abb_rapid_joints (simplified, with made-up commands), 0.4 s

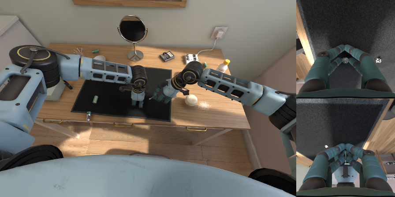R joints 61 39 -81 104 -100 60 61, 432 -15 93, 0 49 -87, -100 0 0, 0, tips 19 -7 131, 19 6 130, -19 8 131, -19 -8 131. L joints 81 25 -112 95 -102 69 74, 432 93 20, 0 7 -100, 100 0 0, 0, tips 19 4 132, 19 -8 133, -19 -17 131, -19 16 131. Torso joints 685. Base. Head 6 60. Camera 120 6 618, 49 5 -87, 10 -100 0
T_ROB_R: MoveAbsJ [61.0,38.6,-80.6,104.3,-100.0,60.4,60.6], v10, fine, tool0;
T_ROB_R: g_MoveTo 0.0;
T_ROB_R: Set_thumb [18.6,-7.3,130.5];
T_ROB_R: Set_index [18.6,5.8,130.2];
T_ROB_R: Set_middle [-18.6,7.8,130.8];
T_ROB_R: Set_ring [-18.6,-7.7,130.8];
T_ROB_L: MoveAbsJ [81.4,25.5,-112.4,94.6,-102.0,68.8,73.6], v10, fine, tool0;
T_ROB_L: g_MoveTo 0.0;
T_ROB_L: Set_thumb [18.6,3.5,132.3];
T_ROB_L: Set_index [18.6,-7.9,132.7];
T_ROB_L: Set_middle [-18.6,-16.6,131.2];
T_ROB_L: Set_ring [-18.6,15.8,131.0];
Set_torso [685.2];
Set_base [0.0,0.0,0.0];
Set_head [5.6,60.2];

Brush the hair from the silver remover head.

T_ROB_R: MoveAbsJ [58.5,30.7,-83.2,97.3,-104.6,57.3,62.0], v150, fine, tool0;
T_ROB_R: Set_thumb [18.6,-5.3,129.8];
T_ROB_R: Set_index [18.6,2.6,128.8];
T_ROB_R: Set_middle [-18.6,3.1,129.4];
T_ROB_R: Set_ring [-18.6,-3.1,129.4];
T_ROB_L: Set_thumb [18.6,-4.0,128.9];
T_ROB_L: Set_index [18.6,2.6,128.2];
T_ROB_L: Set_middle [-18.6,-9.7,129.1];
T_ROB_L: Set_ring [-18.6,8.8,128.8];
